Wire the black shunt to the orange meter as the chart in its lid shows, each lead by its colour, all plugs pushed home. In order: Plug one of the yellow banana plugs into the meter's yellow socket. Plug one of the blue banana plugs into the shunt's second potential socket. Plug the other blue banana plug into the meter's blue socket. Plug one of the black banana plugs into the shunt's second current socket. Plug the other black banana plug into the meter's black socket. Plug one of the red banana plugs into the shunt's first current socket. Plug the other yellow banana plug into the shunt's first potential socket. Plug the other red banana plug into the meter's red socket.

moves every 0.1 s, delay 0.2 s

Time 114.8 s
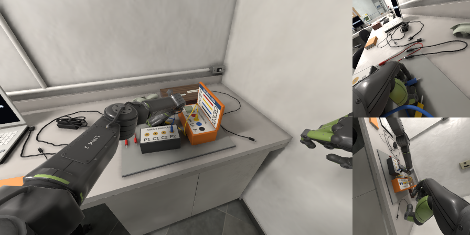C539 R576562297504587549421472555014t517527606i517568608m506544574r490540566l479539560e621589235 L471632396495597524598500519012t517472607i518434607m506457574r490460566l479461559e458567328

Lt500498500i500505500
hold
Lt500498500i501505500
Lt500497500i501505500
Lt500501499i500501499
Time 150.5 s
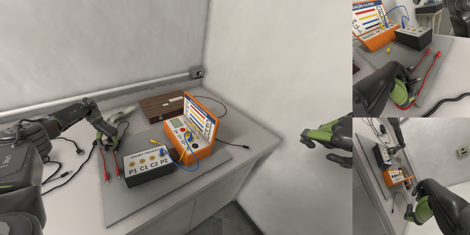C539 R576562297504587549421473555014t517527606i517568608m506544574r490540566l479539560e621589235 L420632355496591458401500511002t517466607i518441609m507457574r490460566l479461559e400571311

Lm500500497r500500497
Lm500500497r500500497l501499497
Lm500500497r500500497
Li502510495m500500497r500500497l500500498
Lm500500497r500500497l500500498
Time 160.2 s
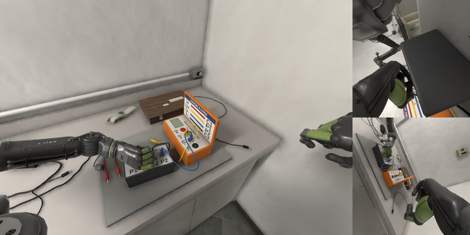C539 R577562298504587549421473555014t517527606i517568608m506544574r490540566l479539560e622590236 L479610333576534555441503580000t511464605i519444608m507455562r490456556l477458551e378560285

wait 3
L501501500
L501500500t506480488i504520486
hold
L501499500t504485492i503515491
L501499500500499501500t501495497i500506497
Lt500501500i500499500
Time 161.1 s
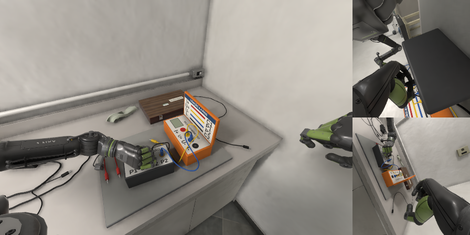C539 R577562298504587549421473555014t517527606i517568608m506544574r490540566l479539560e622589236 L479609332577534555441504581000t514464605i519444608m507455562r490456556l477458551e377560284

Lt500504501i500497500
Lt500506501i500496499
Lt502507502i499494499m500501505r500502503l501502503
Lt503505501m500501506r500501503l501503504
Lt503500500i499497500m500500506r500501505l501501503
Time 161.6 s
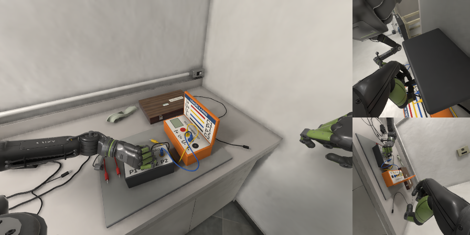C539 R577562297504587549421473555014t517527606i517568608m506544574r490540566l479539560e621589236 L479609332576535555440503580007t513469606i518440608m507455562r490456556l477458551e377560283

Li500500501m500500506r500501503l501502503
L499494498t501497500m499501505r501503504l501502503
L500489499m499501504r500502504
L500487499t501499500r500501503l501500502
L500488499m500500502r500500502
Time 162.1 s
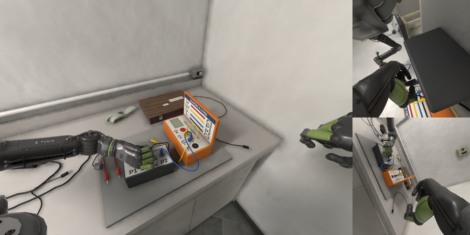C539 R577562297504587549421473555014t517527606i517568608m506544574r490540566l479539560e621589236 L479608332576535555440503580008t517470607i518436608m506456572r490460563l479462557e377559283

L500492499r500500502
Ll500499501
hold
Lt500495500i500506500l500499501
Ll500500501
Li501506500
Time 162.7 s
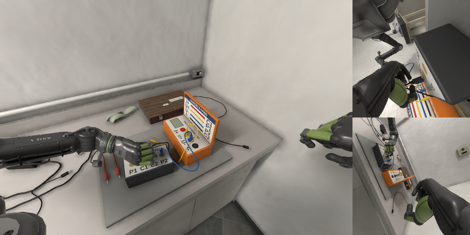C539 R577562297504587549421473555014t517527606i517568608m506544574r490540566l479539560e621589236 L479604332576535555440503580008t517469606i518436608m506457574r490460566l479461559e376558282

Li501506499
Lt500499500i501506499
Lt500499500i500505500
Lt500500498i500503498
Lt501492495i502509494m500500497r500499498l500499498
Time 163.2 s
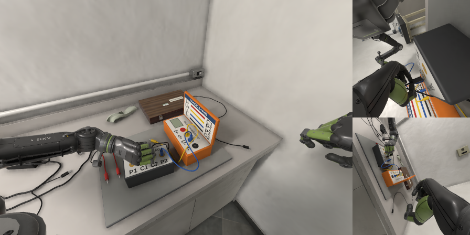C539 R577562297504587549421473555014t517527606i517568608m506544574r490540566l479539560e621589236 L479604332576535555440503580000t517464607i519444608m506457574r490460566l479461560e376558282

Lt502485491i503515490r500500497l501500497
Lt502483490i503516489m500500497r500500497l501500497
Lt502483490i503517488m500500497r500500497l501499498
Lm500500497r500500497l501500498
Lt503483490m500500497r500500497l500500498
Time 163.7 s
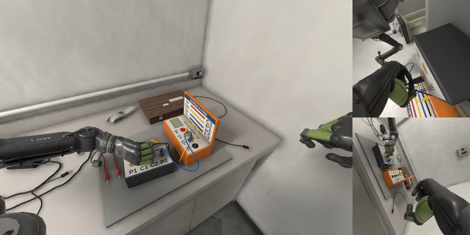C539 R577562297504587549421473555014t517527606i517568608m506544574r490540566l479539560e621589236 L479604332576535555440503580000t517463605i520447607m506457572r490460564l479461557e376558282

Lm500500497r500500497l500500498
Lm500500497r500500497l500500498
hold
Lt502488494i502511493m500500501r500500501l501500500
Lt501499499i500499498m500499504l500500503
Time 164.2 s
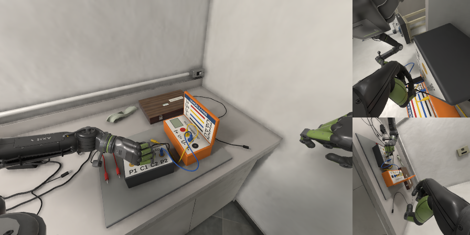C539 R577562297504587549421473555014t517527606i517568608m506544574r490540566l479539560e621589236 L479604333576535555440503580000t517462605i519448607m506456567r490460559l479460554e376558282

Lt500506502i498490500m500500504r500499505
Lt500508503i498489500
Lt500508503i498490501m500500502r500500504l500500502
L500499499t500503500i499496501m500500502
Li500500501m500500502r500500502l500500502
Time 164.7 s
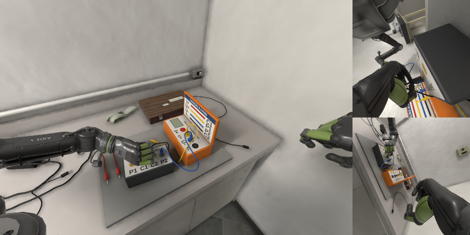C539 R577562297504587549421473555014t517527606i517568608m506544574r490540566l479539560e621589236 L479604333576535555440503580004t517467606i518439607m506456570r490460563l479460556e376558282

Li500502500m500500502l500500502
L498499498m500500502
L496499497t500495500i501505500m500500502
L497499497i501505500
Lt500496500i500505500
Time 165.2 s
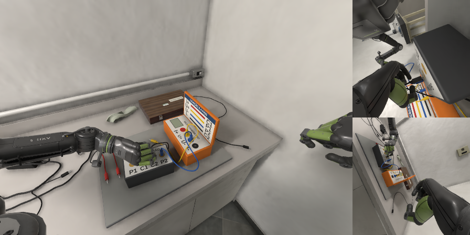C539 R577562297504587549421473555014t517527606i517568608m506544574r490540566l479539560e621589236 L479604332576535555440503580008t517470606i518436608m506457573r490460566l478460559e376558282

Li500505500
Lt500499500i500505500
Lt500498500i501505500
Lt500497500i500501499
Lt501495496i502507495m500500499r500500499
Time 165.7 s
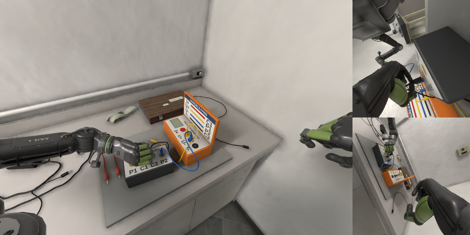C539 R577562297504587549421473555014t517527606i517568608m506544574r490540566l479539560e621589236 L478604332576535555440503580000t517465607i518444609m506457574r490460566l478460559e376558281

Lt502488492i503513491m500500497r500500497l501500498
Lt503483488i504519487
Li504518487m500500497r500500497l501500497
Lt502481488i504519487m500500497r500500497
Lm500500497l500500498
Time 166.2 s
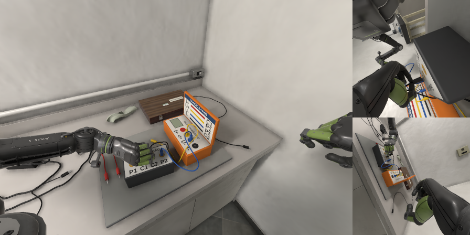C539 R577562297504587549421473555014t517527606i517568608m506544574r490540566l479539560e621589236 L478604332576535555440503580000t518465606i518444609m506456571r491460563l479460557e376558281

Lm500500497r500500497l500500498
Lt502482489i504520485m500500497l500500498
Lm500500497r499500497l500499498
hold
Lt501491495i502511493r500500499l500500499
